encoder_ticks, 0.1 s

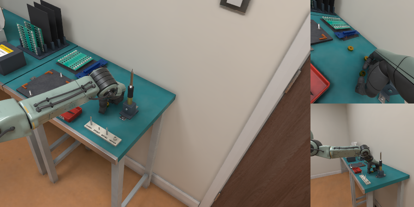R joints 30 15 74 24 -60 -33, 621 -206 -2, 0 10 -99, 100 -4 0, 16, tips 22 32 128, 23 81 131, 8 53 90, -13 48 80. Torso joints 717. Camera -31 -483 702, 72 10 -69, 25 -96 13
2394,2221,2887,2324,1369,1674,16,22,32,128,23,81,131,8,53,90,-13,48,80,717

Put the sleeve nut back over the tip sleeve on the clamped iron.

2393,2221,2887,2324,1371,1674,15,22,33,128,23,79,130,8,53,90,-13,48,79,717
